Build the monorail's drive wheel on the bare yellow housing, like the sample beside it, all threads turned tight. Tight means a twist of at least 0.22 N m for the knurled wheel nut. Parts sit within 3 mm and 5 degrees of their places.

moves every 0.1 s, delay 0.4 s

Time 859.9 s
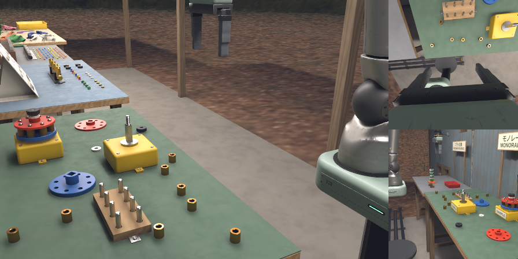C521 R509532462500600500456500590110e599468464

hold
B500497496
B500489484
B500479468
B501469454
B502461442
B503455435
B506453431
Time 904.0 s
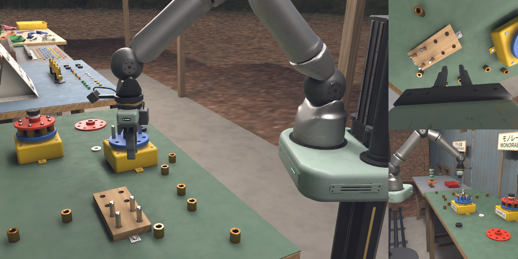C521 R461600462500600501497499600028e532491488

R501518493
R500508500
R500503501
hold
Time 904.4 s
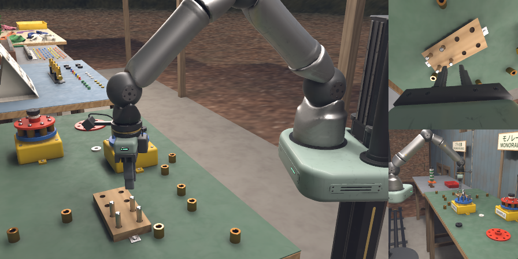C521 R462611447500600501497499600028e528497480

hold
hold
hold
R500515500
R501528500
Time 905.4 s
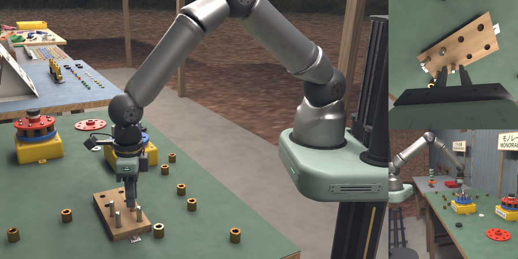C521 R463622447500600501497499600028e523503477

R500500500500500500472
hold
hold
hold
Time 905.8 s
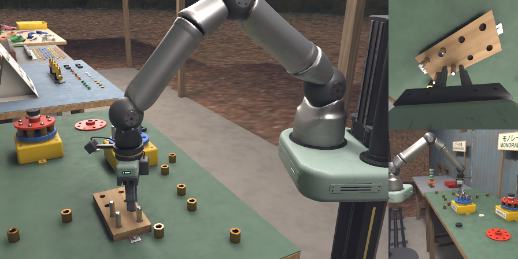C521 R463622447500600500496500600028e523503477

R500491501
R499476503
R497466511
R492465525
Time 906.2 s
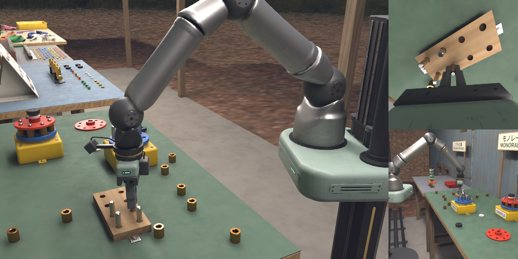C521 R463623447500600500496500600010e523503477

R489469537
R487475544
R486480546
R485483547
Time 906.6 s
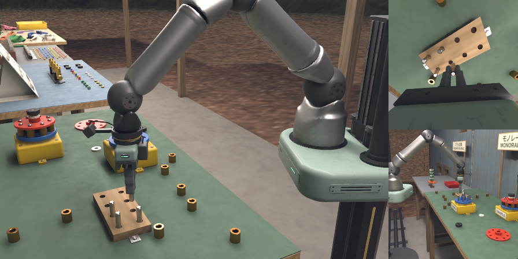C521 R461610453500600500496500600010e527497482

R486486548
R485488549
R485490550
R485492550
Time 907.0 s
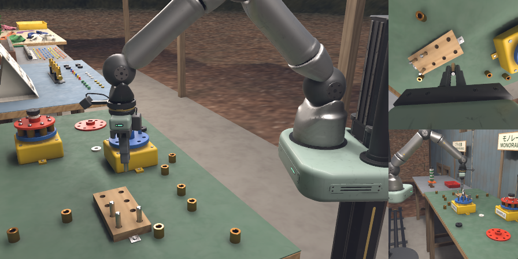C521 R455600472500600500496500600010e528493493

R485493549
R485495549
R485500548
R486507545
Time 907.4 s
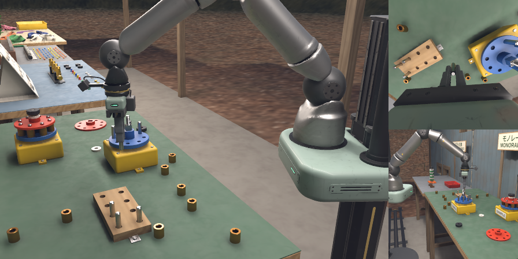C521 R449596491500600500496500600010e528493500

R490511533
R496513515
R499510503
hold
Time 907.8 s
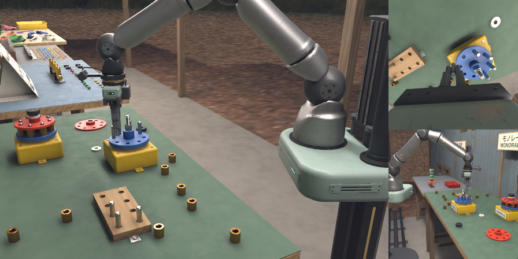C521 R442596515500600500496500600010e523497512

hold
hold
hold
R500505499
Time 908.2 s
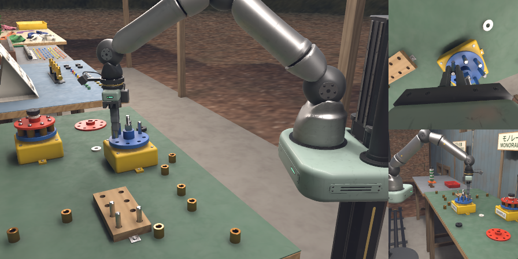C521 R441600519500600500496500600010e521500513

R500511499
R500512499
R500509500
R500508500
R500508500
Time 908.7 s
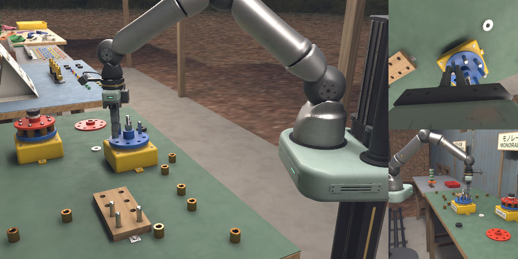C521 R441601519500600500496500600010e521500513

R500505500
hold
hold
hold
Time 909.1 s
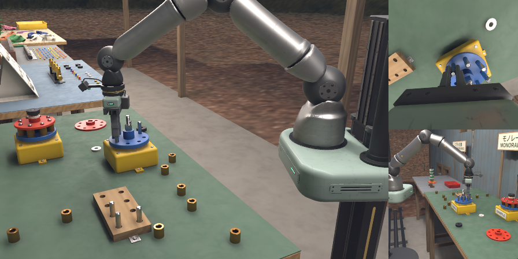C521 R441605519500600500496500600010e519502514

hold
R500500500
hold
hold
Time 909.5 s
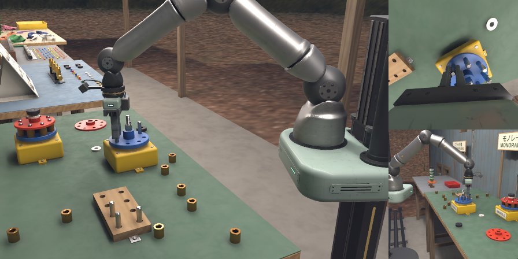C521 R441606519500600500496500600010e519502514

hold
hold
R500500500500500500512
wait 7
R500494499500500500506
R500481497
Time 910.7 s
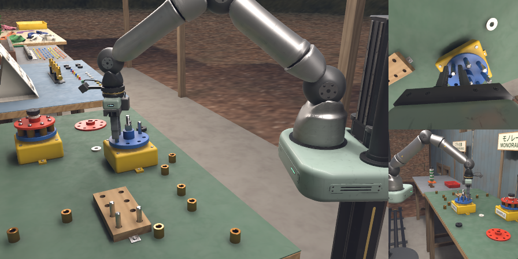C521 R441606519500600500496500600022e519502514

R502474487
R505481467
R506491452
R507497447
R507500448
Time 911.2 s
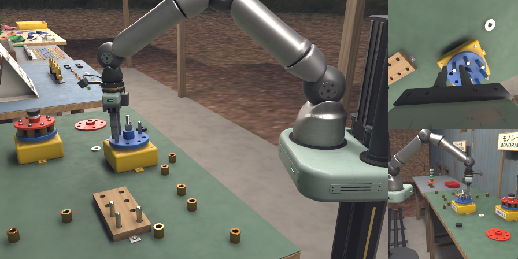C521 R441599517500600500497500600028e522499512

R507502447
R507504447
R508505448
R508507448
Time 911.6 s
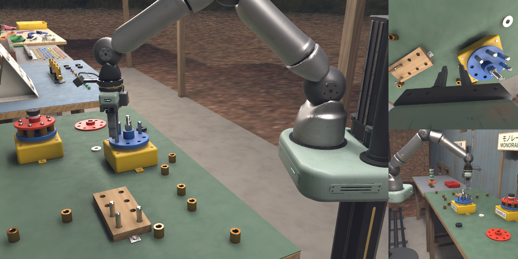C521 R444597495500600500496500600028e524496502

R507509448
R507511448
R507513449
R506517452
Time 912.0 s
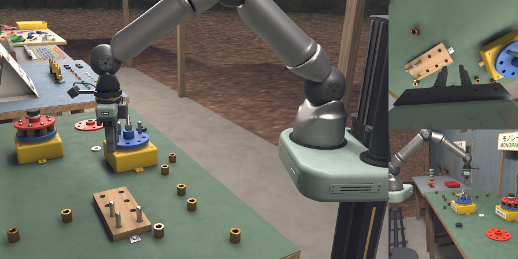C521 R447599471500600500496500600028e524497491

R505524459
R504525471
R502520486
R500512497
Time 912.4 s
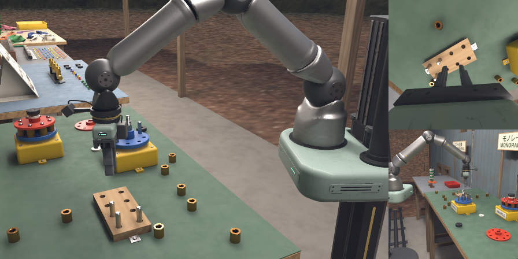C521 R450605449500600500496500600028e523502480

R500505501
hold
R500500500
hold
